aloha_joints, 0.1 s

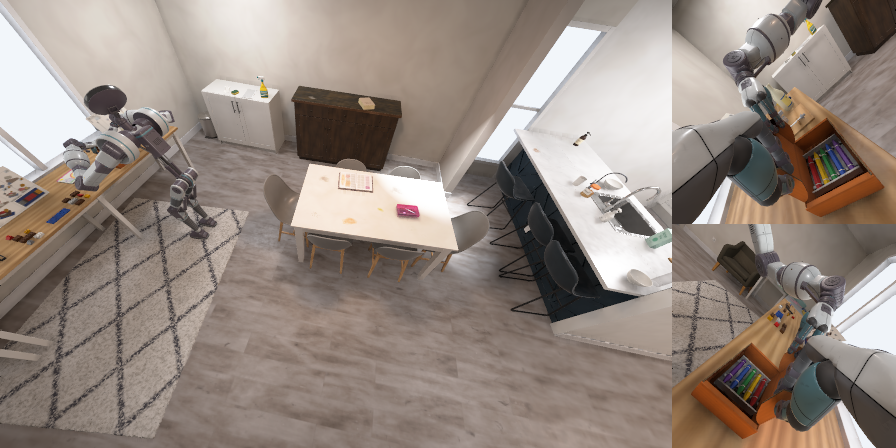R joints 70 55 -52 91 109 -62 -75, 724 -255 150, 19 19 -96, 1 98 20, 2, tips 19 38 153, 30 56 152, 6 64 154. L joints 69 20 -48 90 75 -66 -50, 734 -102 153, 19 -21 -96, 4 98 -21, 0, tips 22 -40 152, 30 -59 153, 6 -63 153. Torso joints 486. Base. Camera -1712 1361 1660, 4 -61 -79, -98 -17 8
[1.205, 0.356, -0.842, 1.567, 1.314, -1.146, -0.869, 0.00, 0.022, -0.040, 0.152, 0.030, -0.059, 0.153, 0.006, -0.063, 0.153, 1.220, 0.958, -0.905, 1.584, 1.895, -1.084, -1.303, 0.02, 0.019, 0.038, 0.153, 0.030, 0.056, 0.152, 0.006, 0.064, 0.154, 0.486, 0.000, 0.000, 0.000]

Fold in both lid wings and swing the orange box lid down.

[1.189, 0.361, -0.857, 1.602, 1.283, -1.127, -0.892, 0.00, 0.022, -0.048, 0.150, 0.029, -0.054, 0.152, 0.006, -0.059, 0.152, 1.184, 1.006, -0.916, 1.685, 1.811, -0.943, -1.176, 0.00, 0.023, 0.052, 0.149, 0.029, 0.051, 0.151, 0.006, 0.060, 0.153, 0.486, 0.000, 0.000, 0.000]
